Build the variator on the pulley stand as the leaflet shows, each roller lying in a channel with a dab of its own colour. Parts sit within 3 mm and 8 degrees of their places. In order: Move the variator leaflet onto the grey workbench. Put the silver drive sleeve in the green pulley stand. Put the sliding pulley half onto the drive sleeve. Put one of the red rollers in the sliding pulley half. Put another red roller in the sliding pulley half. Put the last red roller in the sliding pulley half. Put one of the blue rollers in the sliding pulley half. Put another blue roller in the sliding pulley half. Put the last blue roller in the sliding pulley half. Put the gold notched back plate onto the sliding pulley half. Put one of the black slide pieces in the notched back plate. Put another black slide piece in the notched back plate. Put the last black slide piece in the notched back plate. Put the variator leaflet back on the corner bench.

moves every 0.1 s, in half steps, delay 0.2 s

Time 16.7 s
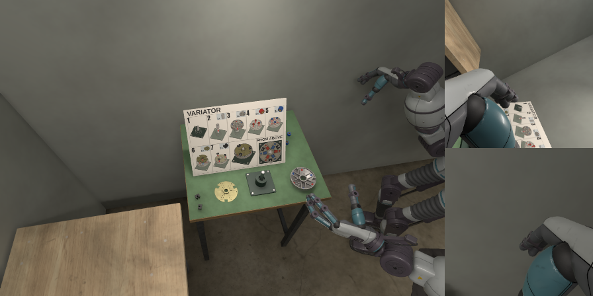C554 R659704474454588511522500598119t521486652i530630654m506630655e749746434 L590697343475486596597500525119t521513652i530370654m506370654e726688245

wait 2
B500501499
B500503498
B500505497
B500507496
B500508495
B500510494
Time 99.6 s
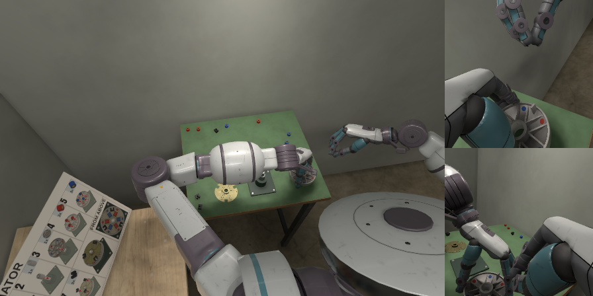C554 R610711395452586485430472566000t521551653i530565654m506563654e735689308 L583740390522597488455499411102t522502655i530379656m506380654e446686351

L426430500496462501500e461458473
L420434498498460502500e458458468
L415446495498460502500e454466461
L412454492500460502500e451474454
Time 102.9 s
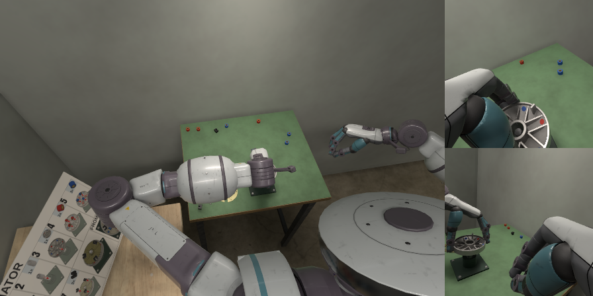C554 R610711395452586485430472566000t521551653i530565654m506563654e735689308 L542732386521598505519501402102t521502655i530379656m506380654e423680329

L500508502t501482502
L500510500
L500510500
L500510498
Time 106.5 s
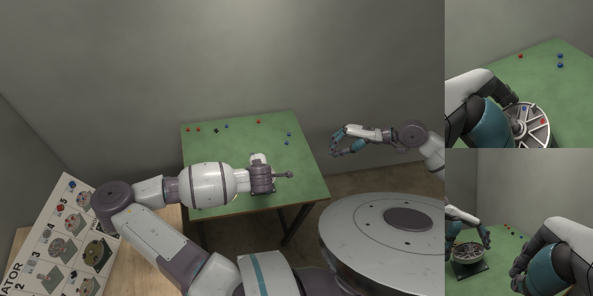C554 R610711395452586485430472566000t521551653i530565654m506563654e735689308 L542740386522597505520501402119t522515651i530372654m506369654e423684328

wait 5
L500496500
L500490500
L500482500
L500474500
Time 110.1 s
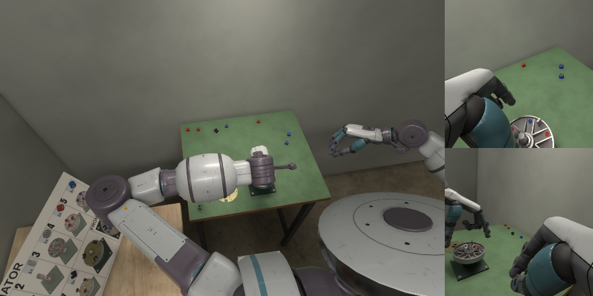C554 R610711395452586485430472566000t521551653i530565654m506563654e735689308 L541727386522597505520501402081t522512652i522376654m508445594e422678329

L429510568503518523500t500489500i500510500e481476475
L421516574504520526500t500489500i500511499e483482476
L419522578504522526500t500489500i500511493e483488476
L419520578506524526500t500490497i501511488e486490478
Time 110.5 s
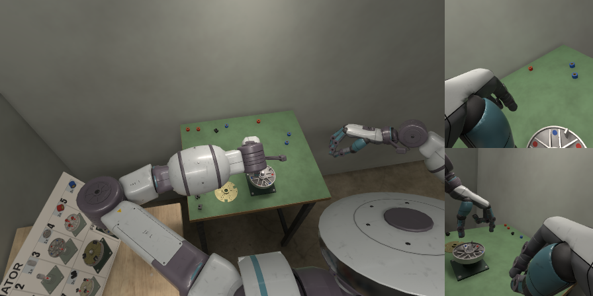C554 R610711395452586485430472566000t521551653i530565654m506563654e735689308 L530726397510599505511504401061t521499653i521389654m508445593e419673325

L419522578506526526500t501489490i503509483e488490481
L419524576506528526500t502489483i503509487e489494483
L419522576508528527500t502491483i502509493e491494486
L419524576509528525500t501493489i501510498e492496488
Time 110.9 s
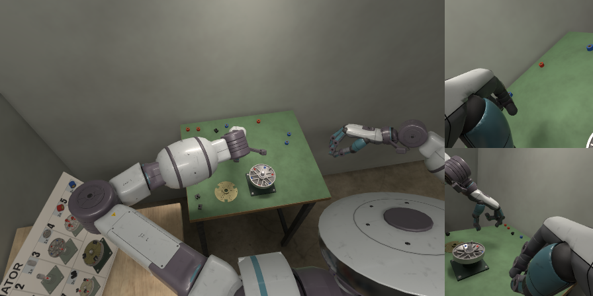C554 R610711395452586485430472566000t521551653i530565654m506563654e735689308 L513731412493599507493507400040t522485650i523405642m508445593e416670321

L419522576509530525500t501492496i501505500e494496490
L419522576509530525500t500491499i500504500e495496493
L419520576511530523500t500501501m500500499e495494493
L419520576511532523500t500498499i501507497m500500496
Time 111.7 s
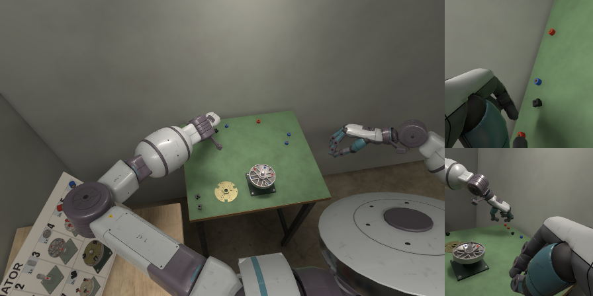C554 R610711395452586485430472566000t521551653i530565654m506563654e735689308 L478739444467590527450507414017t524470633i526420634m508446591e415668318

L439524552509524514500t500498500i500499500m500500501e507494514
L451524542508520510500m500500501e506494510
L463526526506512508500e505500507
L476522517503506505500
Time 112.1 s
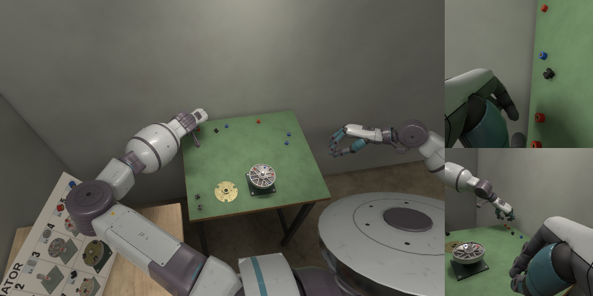C554 R610711395452586485430472566000t521551653i530565654m506563654e735689308 L463744457462584540433505425011t524465632i526422634m508446591e416668320

L487518505502502502500
hold
hold
L502500498
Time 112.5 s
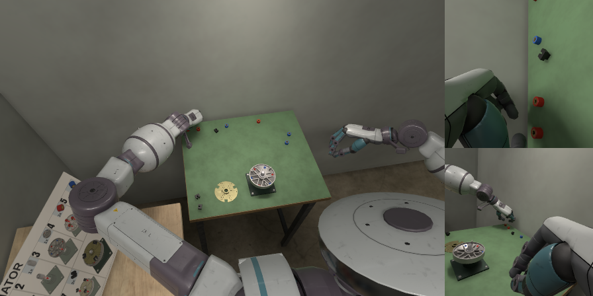C554 R610711395452586485430472566000t521551653i530565654m506563654e735689308 L457748462462581544429504430015t524466633i526417635m508446593e417668322

hold
L498506498t500499500
L497514495t500497499i500503499m500500499
L495522493t500499500i500501500m500500499
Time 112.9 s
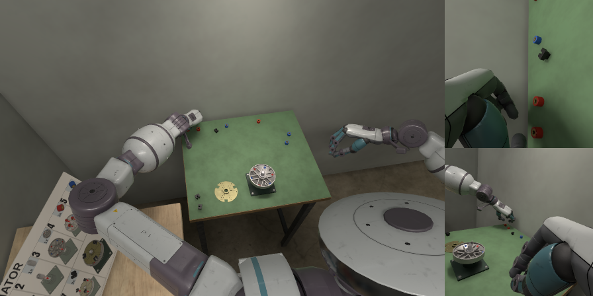C554 R610711395452586485430472566000t521551653i530565654m506563654e735689308 L458748461462581544429505430015t524466633i526417635m508446593e417668321

L495526493t500498500i500502500
L497524495t501494498i501505498m500500497
L498520498t500499500i500501500m500500501
L500516498t500498499i500503499m500501500
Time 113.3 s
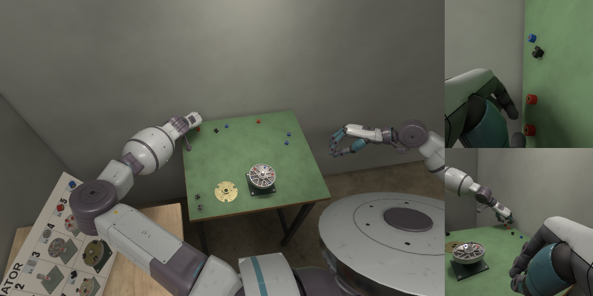C554 R610711395452586485430472566000t521551653i530565654m506563654e735689308 L457752460462581544429505430012t524465633i526419635m508446592e416670321

Rt500502499 L500512500t499502502i499498502m500500502
L500508500t500502501
hold
Lt500501500i500499500
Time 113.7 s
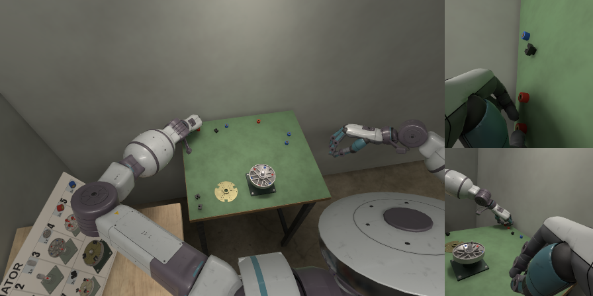C554 R610711395452586485430472566000t521551653i530565654m506563654e735689308 L457755460462581544429505430008t524462632i526422634m508446592e416672321

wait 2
Lt500496500i501504500
Lt500495500i501505500
Li500505500
Lt500497500i500505500
Li500505500
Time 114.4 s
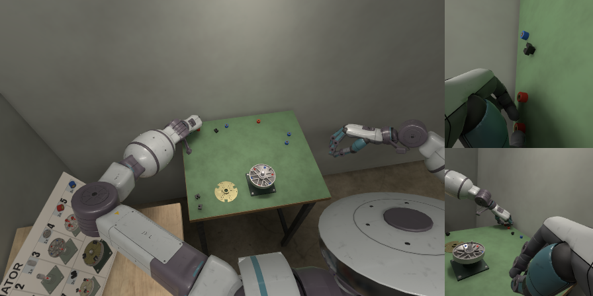C554 R610711395452586485430472566000t520551652i530565654m506563654e735689308 L457756460462581544429505430007t524461633i527423635m508446593e416672321

Lt500498500i501505500
Lt500501499i500501499
Rt501503500 Lt500499498i500502498m500500497
Lm500501496
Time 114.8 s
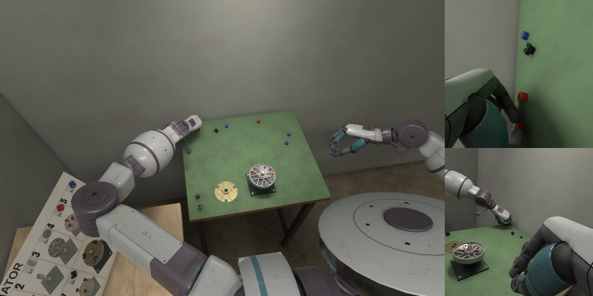C554 R610711395452586485430472566000t520551652i530565654m506563654e735689308 L457756460462581544429505430003t524459634i527427636m508446593e416672321

Lt500496499i500503499
Lm500500496
Rt501502499 Lm500500496
Lm500500496
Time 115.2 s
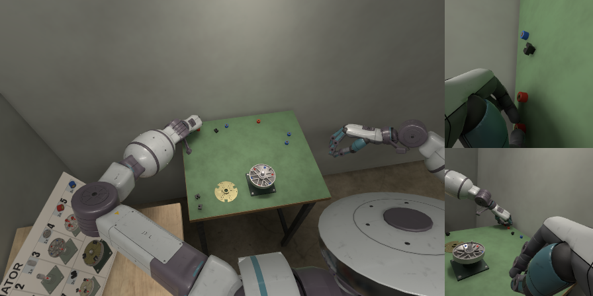C554 R610711395452586485430472566000t520551653i530565654m506564654e735689308 L457756460462581544429505430003t524460633i527427635m509446589e416672321

L500498500m500500497
L502492498498500498500
L503486497497498495500
L507482495494496492500
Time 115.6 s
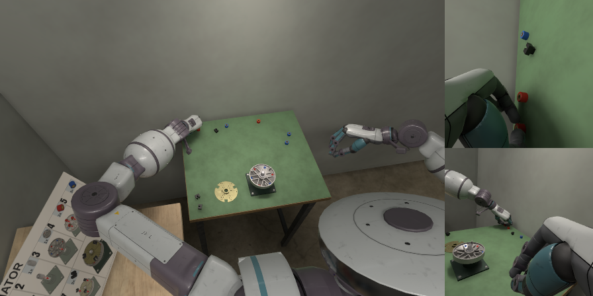C554 R610711395452586485430472566000t521551653i530565654m506564654e735689308 L457756460462581544429505430002t524459633i527427636m509446585e416672321

L512482492492492490500
L517482489491490486500
L520484486488488483500
L522484485486488478500
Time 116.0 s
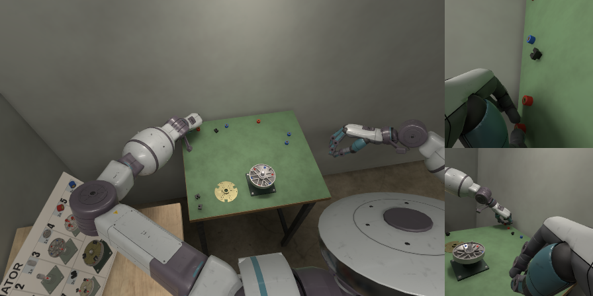C554 R610711395452586485430472566000t521551653i530565654m506564654e735689308 L458753459464584540431506428003t524459633i527427636m509446584e416670321

L527484482487486476500
L530488476485482474500e497490495
L535488473484480470500
L541488473483478467500
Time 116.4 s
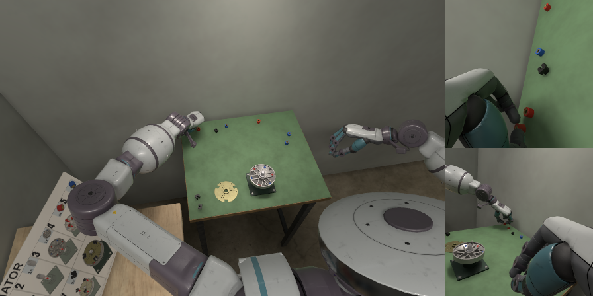C554 R610711395452586485430472566000t521551653i530565654m506564654e735689308 L463750455474592530439508421003t524459633i527427636m509446584e416669320

L544492469484476463500
L549494466484474461500
L550496462483472459500
L550496460483472457500e490508481
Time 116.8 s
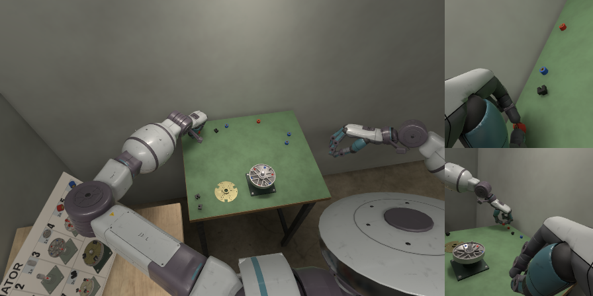C554 R610711395452586485430472566000t521551653i530565654m506564654e735689308 L472748449491598517454511412003t524459633i527427636m509446584e415668319

L552500461485472458500e490508481
L552502463489472460500
L549504464490474463500
L545504465490476465500
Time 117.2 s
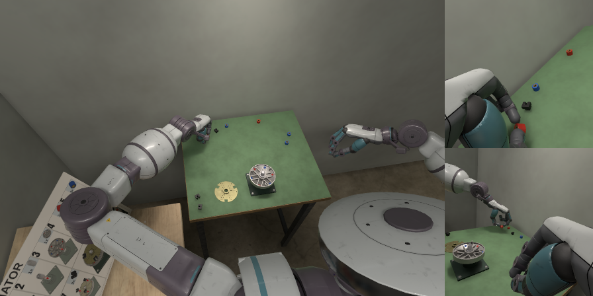C554 R610711395452586485430472566000t521551653i530565654m506564654e735689308 L483747441518598507476511404003t524459633i527427636m509446584e413670315

L543508465489478467500
L542506469491480467500
L540510470493480470500
L539510472494482472500
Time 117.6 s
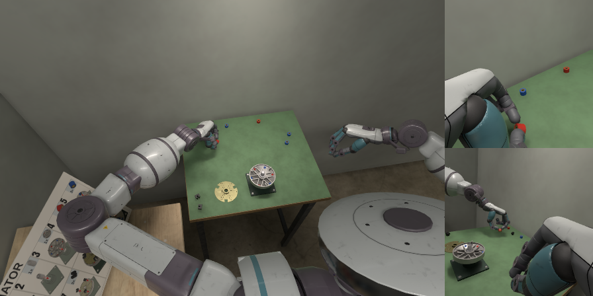C554 R610711395452586485430472566000t521551653i530565654m506564654e735689308 L494748434540591506496508400003t524459633i527427636m509446584e411674310

L537510472494484472500
L534512475496486474500
L530514478495488476500
L530516478497490479500
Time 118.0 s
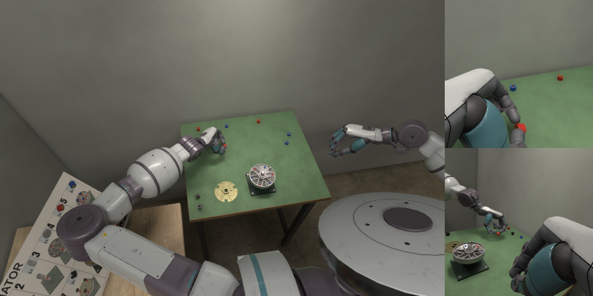C554 R610711395452586485430472566000t521551653i530565654m506564654e735689308 L502749428557582508510503401003t524459633i527427636m509446584e410679306

L525516479496490481500e499520487
L522518483498492483500
L520518486497494485500
L515522487498496489500
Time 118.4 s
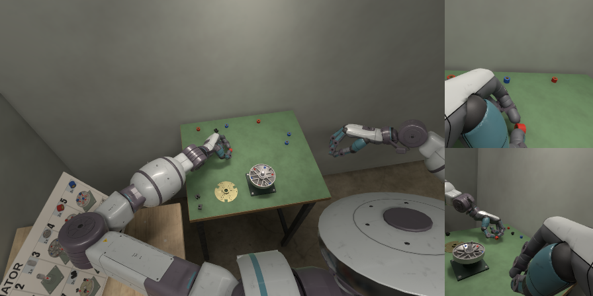C554 R610711395452586485430472566000t521551653i530565654m506564654e735689308 L509752424568573511518498402003t524459633i527427636m509446584e409685303

L508518492498496491500
L503514495
L501512496
hold
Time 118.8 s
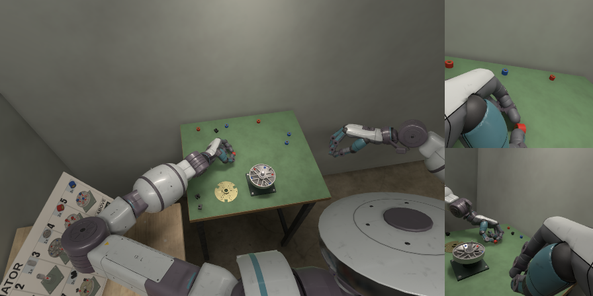C554 R610711395452586485430472566000t521551653i530565654m506564654e735689308 L512755421573567512521495402003t524459633i527427636m509446584e410689301

L500504500
hold
hold
hold
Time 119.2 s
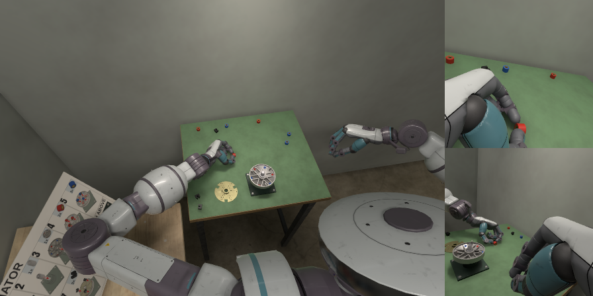C554 R610711395452586485430472566000t521551653i530565654m506564654e735689308 L512757421574567513522494403003t524459633i527427636m509446584e410690301

Lt500499500i500502499
Lt499500500i500501500
Lt500501500i500499500
Rt501503500i499497500
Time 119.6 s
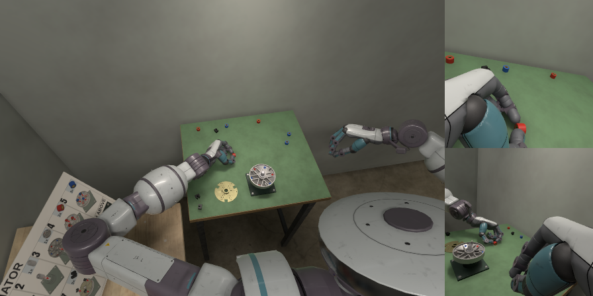C554 R610711395452586485430472566000t521551653i530565654m506564654e735689308 L512757421573567512522494403003t524459633i527427636m509446584e410690301

Lt501502500i500498500
Ri500496499 Lt500504500i499495500m500500503
Rt501502500i500497499 Lt500505500i499493500m500500506
Rt501501499i500499499 Lt500503500m500500507
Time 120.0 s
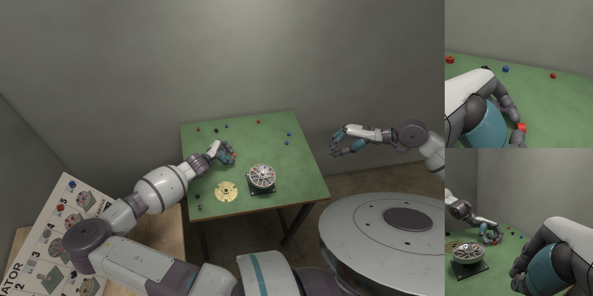C554 R610711395452586485430472566000t520551653i530565655m506564654e735689308 L512757421573567512522494403004t524460633i527426636m509446584e410690301

Lm500500505
Li500499499m500500503
Rt501503499i500497499
Rt501504499 L500498500m500499501
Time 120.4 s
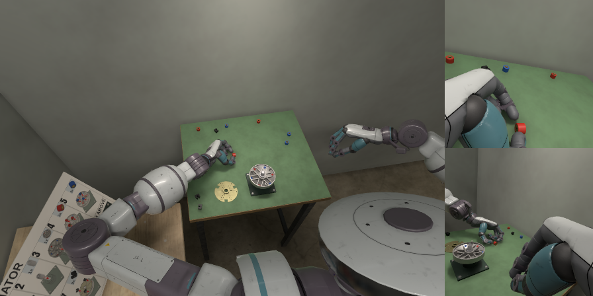C554 R610711395452586485430472566000t520550653i530565655m506564654e735689308 L512757421573567512522494403011t524464633i526419636m509446591e410690301

L500496500
L500492500
L500490502501504504500m500500501
Rt501503499 L499484504504512511500
L501484504506522520500
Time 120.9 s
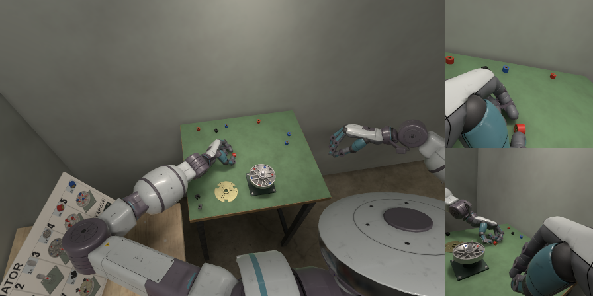C554 R610711395452586485430472566000t521551653i530565655m506564654e735689308 L512756421573567512522494403012t524464633i526419635m509445592e410690301

L501484504508532528500
L503488505512542536500
L505488505516548538500
L505490503516552538500
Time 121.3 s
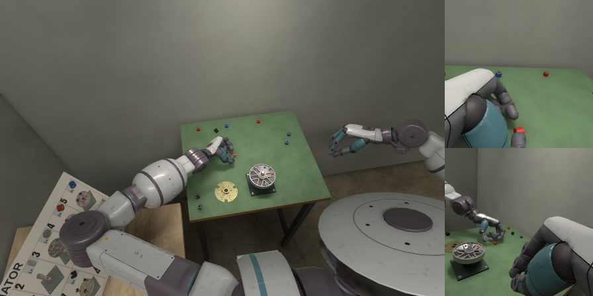C554 R610711395452586485430472566000t521551653i530565655m506564654e735689308 L512754421566575506509500400012t524464633i526419635m509446593e410683305

L505490503518554539500e515460540
L505490503520556537500
Rt501502499 L508492502523556536500
Ri500498499 L506492501523556532500
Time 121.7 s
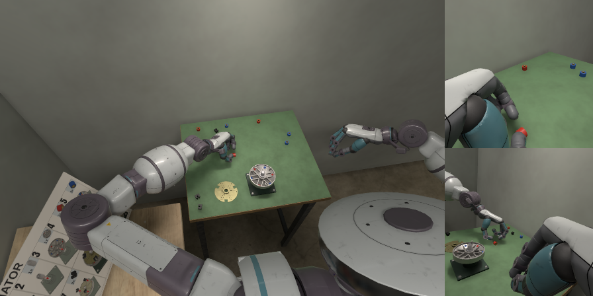C554 R610711395452586485430472566000t521551653i530565655m506564654e735689308 L512752421544590496473509404012t524464633i526419635m509446593e412673313

L503492503526556531500
L504494501528554531500e514496522
L506494501528554531500
L506494499528552529500
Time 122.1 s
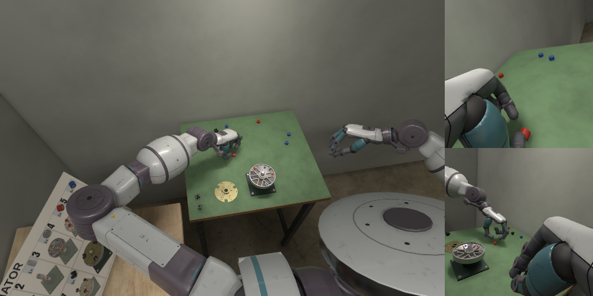C554 R610711395452586485430472566000t521551652i530565655m506564654e735689308 L512751422521598499436512424012t524464633i526419635m509446593e415672318

L502498498527548527500
L500498498528542523500e503498505
L500498498525534518500
L503500497519528515500
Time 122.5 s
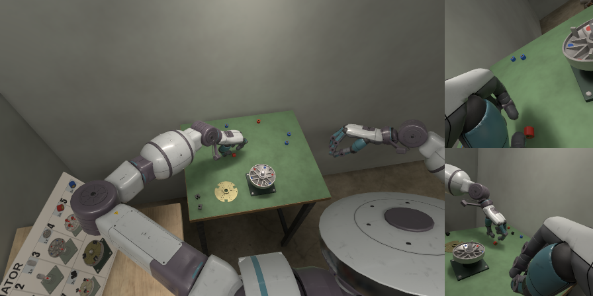C554 R610711395452586485430472566000t521551652i530565654m506564654e735689308 L512750423503599514412509454012t524464633i526419635m509446593e417671321

L503504495514520511500
L503506495508512508500
hold
hold
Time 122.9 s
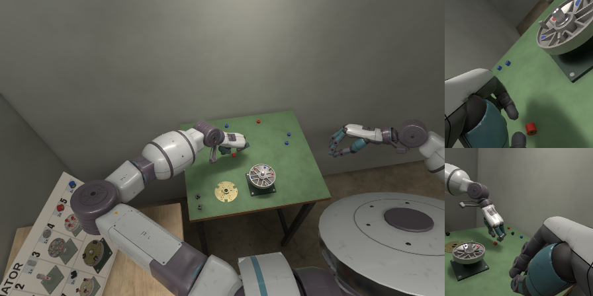C554 R610711395452586485430472566000t521551652i530565654m506564654e735689308 L513750423496596528403504474012t524464633i526419635m509446593e417671321

L503508495t500499500i500501500
L507518489t500499499m500500499
L507524489500498500500t500499500m499500500e502502502
L504522493t500499499i500502499m500500499
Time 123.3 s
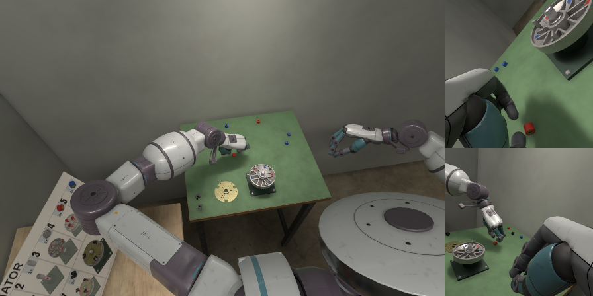C554 R610711395452586485430472566000t521551652i530565654m506564654e735689308 L513750422495595530403503476012t524464633i526419635m509446593e417671321

L500516498t500496499i500504499m500500497
L500512498t501494498i501506498m501501496
L500506500t500501501i500499501m500500501
hold
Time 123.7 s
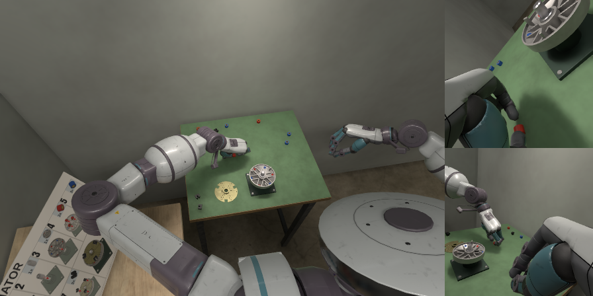C554 R610711395452586485430472566000t521551652i530565654m506564654e735689308 L514755420495595530403502475009t524462633i526421634m508446592e417672321

hold
Rt501503500
hold
Lt500496500i500503500
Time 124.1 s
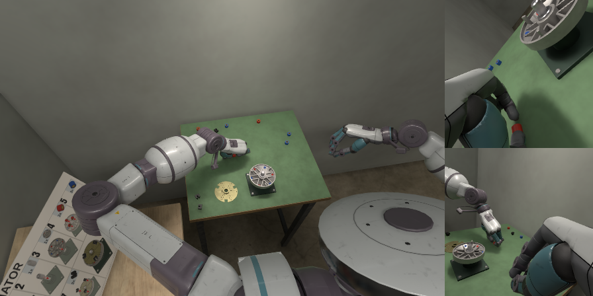C554 R610711395452586485430472566000t521551653i530565655m506564654e735689308 L514756420495595530403503475010t524463633i526420635m508446593e417673322

L500498502t500495500i500505500
hold
L502498502t500497500i501505500
Lt500498500i501505500
Lt500498500i501505500
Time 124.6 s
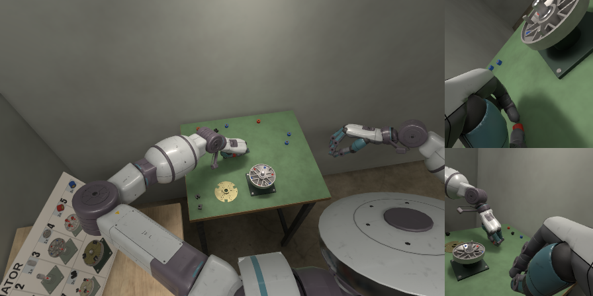C554 R610711395452586485430472566000t521551653i530565655m506564654e735689308 L514755421495595530403503475003t524459633i526425635m508446593e417673322

Lt500497500i500505500
Lt500501500i500501500
Lt500498498i500502498m500500498
Lm500501496
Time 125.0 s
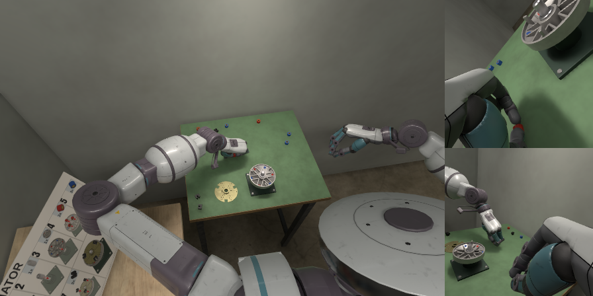C554 R610711395452586485430472566000t521551653i530565655m506564654e735689308 L514755421495595530403503475000t524457634i527429636m508446593e417673322

L500494498500498500500t500496498i500504498
L501486496m500500496
L503476495498496500500m500500496
L504472491497494497500m500500496
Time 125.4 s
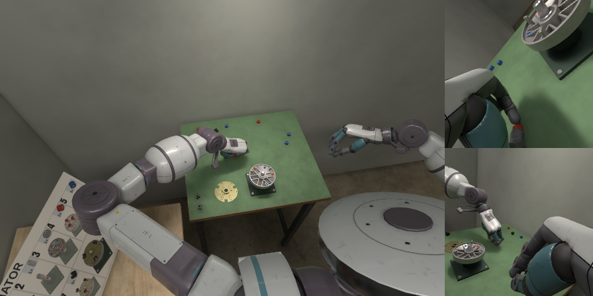C554 R610711395452586485430472566000t521551653i530565655m506564654e735689308 L514755421495595530403503474000t524458633i527429635m508446589e417672322

L509468486497490497500m500500497
L513466480495488497500
L518462473495484495500e495478493
L524462467493482494500m500499499
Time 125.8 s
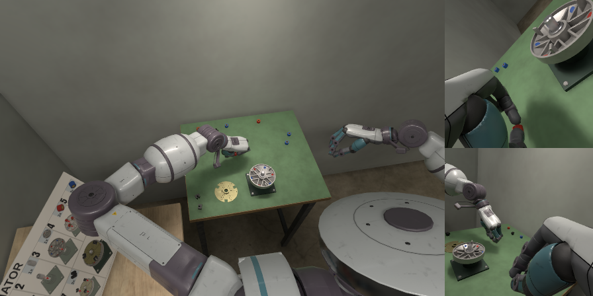C554 R610711395452586485430472566000t521551653i530565655m506564654e735689308 L515749418495596528405503469000t524458633i527429636m509446584e416670320

L530462458491478494500
L535464453489478493500
L541464448487476493500
Rt501502499 L546462443485474493500
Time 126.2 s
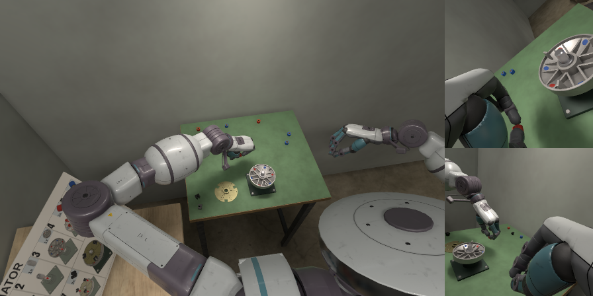C554 R610711395452586485430472566000t521551653i530565655m506564654e735689308 L520741411495597522410505457000t524458633i527429636m509445583e415667318

L550466442481474492500e506488510
L552472442481474492500e507486514
L548484450481476494500
L540494458483480494500
